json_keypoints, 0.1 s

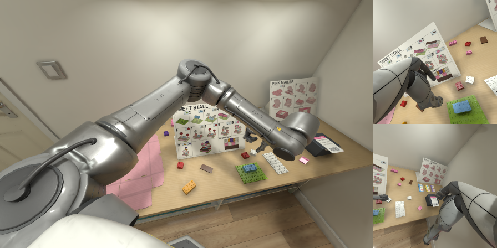R 598 -314 435, 0 0 -100, 100 0 0, 104, tips 9 -10 133, 25 112 135, 7 113 135, -11 113 131. L 608 -49 180, 2 -3 -100, -62 -78 1, 31, tips 13 -18 134, 16 -84 136, 7 -47 80, -11 -43 71. Base. Head 29 41. Camera 130 36 638, 66 37 -66, 48 -88 0
{"right": {"points": [598.5, -314.7, 554.6, 536.3, -314.4, 434.8, 660.0, -314.4, 434.4], "thumb": [8.8, -10.0, 133.1], "index": [24.9, 112.2, 134.9], "middle": [6.5, 112.7, 135.3], "ring": [-11.4, 113.1, 131.3]}, "left": {"points": [605.4, -45.6, 299.8, 592.1, -68.7, 180.0, 624.2, -28.6, 179.8], "thumb": [13.2, -17.7, 133.8], "index": [16.0, -83.8, 135.7], "middle": [7.1, -46.8, 79.8], "ring": [-10.9, -43.4, 71.3]}, "base": [0.0, 0.0, 0.000], "head": [0.504, 0.720]}

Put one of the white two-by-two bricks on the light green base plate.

{"right": {"points": [598.3, -312.8, 555.1, 536.1, -312.7, 435.3, 659.8, -312.7, 434.9]}, "left": {"points": [590.5, 11.8, 306.8, 580.8, -12.7, 186.9, 608.9, 30.3, 186.9], "thumb": [13.2, -17.9, 133.9], "index": [15.9, -83.9, 135.6], "middle": [7.0, -47.2, 79.3], "ring": [-10.9, -43.2, 71.1]}, "head": [0.503, 0.720]}
